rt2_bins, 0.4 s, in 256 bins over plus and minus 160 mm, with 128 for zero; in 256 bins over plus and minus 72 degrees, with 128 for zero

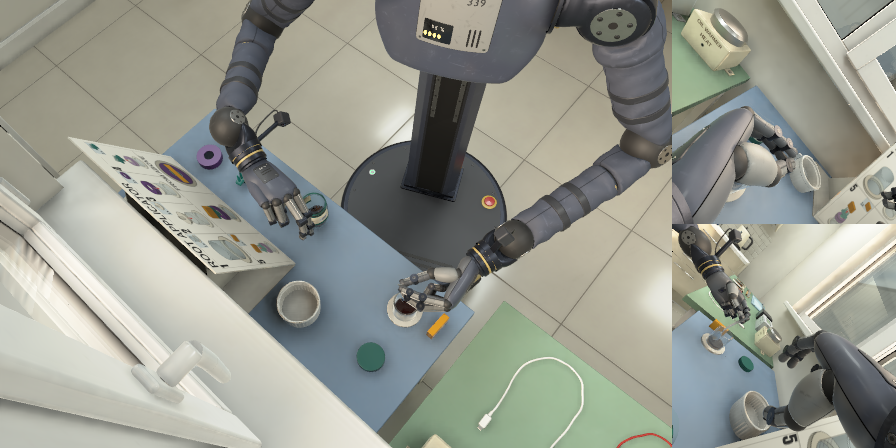R 429 -201 172, 44 37 -82, 37 76 54, 60, tips 15 9 125, 23 85 126, 7 84 125, -10 40 66, -21 39 60. L 470 33 126, 20 -97 -11, -96 -21 17, 0, tips 15 -41 124, 24 -53 126, 6 -53 125, -10 -43 56, -22 -42 51. Base. Camera 809 60 1144, -38 -17 -91, -31 95 -5

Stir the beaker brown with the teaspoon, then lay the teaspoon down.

0 128 128 128 128 128 128 94 128 128 128 128 128 128 128 128 128 128 128 128 128 128 128 150 130 128 128 128 128 255 128 128 128 128 128 128 128 128 128 128 128 128 128 128 128 128 128 128
